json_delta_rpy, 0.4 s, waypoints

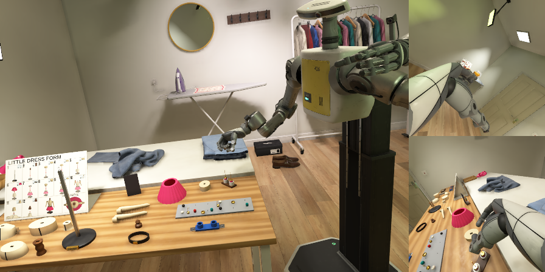R 473 -263 913, 54 54 -64, 71 -71 0, 10, tips 17 32 122, 18 70 124, 7 47 81, -11 44 71. L 328 529 1380, 97 -19 -11, -20 -98 -9, 104, tips 9 10 133, 25 -112 135, 6 -113 135, -11 -113 131. Base. Camera 800 1211 1481, -15 -94 -30, -97 20 -13

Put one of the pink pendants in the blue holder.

{"right": {"position": {"x": 4.8, "y": 1.3, "z": -116.1}, "grip": 0.09, "thumb": {"thumb_x": -0.1, "thumb_y": 0.2, "thumb_z": 0.0}, "index": {"index_x": 0.2, "index_y": -0.2, "index_z": -0.8}, "middle": {"middle_x": -0.1, "middle_y": 0.0, "middle_z": 0.4}, "ring": {"ring_x": 0.0, "ring_y": 0.1, "ring_z": 0.0}}, "left": {"position": {"x": -0.2, "y": 0.2, "z": 0.0}}, "base": {"forward": 0.0, "left": 0.1, "turn_left": 0.0}}
